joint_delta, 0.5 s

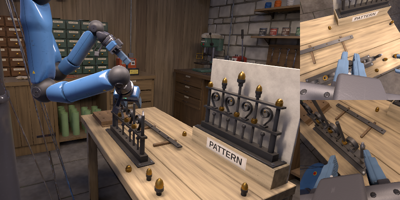R joints 44 -6 116 53 -106 -77, 412 -297 302, 48 60 -64, 78 -63 0, 54. L joints -39 13 130 -6 -98 6, 479 -76 459, 61 -35 -71, -50 -87 0, 11. Torso joints 831. Base. Camera 28 -1181 573, 45 85 -25, 89 -46 3

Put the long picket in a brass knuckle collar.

R501499501500500500500 L499484494500520503489 B500500500
